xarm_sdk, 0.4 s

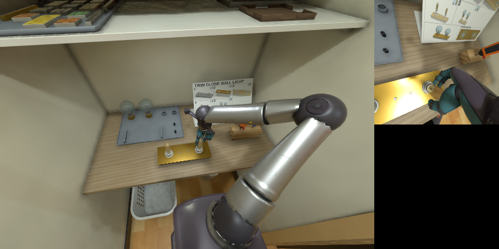R 447 4 960, -28 32 -91, 61 -67 -43, 39, tips 15 19 124, 24 73 125, 6 74 125, -10 40 59, -22 41 52. Base. Camera 19 141 1612, 65 -10 -75, -15 -99 0
arm.set_servo_cartesian([447.4, 4.0, 960.4, -154.8, -0.2, 42.3])
arm.set_gripper_position(348)
arm.move_thumb(15.0, 19.2, 124.3)
arm.move_index(24.1, 73.1, 125.1)
arm.move_middle(5.8, 73.8, 125.1)
arm.move_ring(-10.2, 40.4, 59.1)
arm.move_little(-22.3, 40.7, 52.2)
base.move(0.0, 0.0, 0.0)

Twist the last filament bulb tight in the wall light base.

arm.set_servo_cartesian([448.0, 4.9, 959.9, -155.3, -0.2, 105.3])
arm.move_thumb(14.7, 19.2, 124.2)
arm.move_index(24.1, 74.1, 125.1)
arm.move_ring(-10.2, 40.4, 62.1)
arm.move_little(-21.3, 40.7, 54.2)
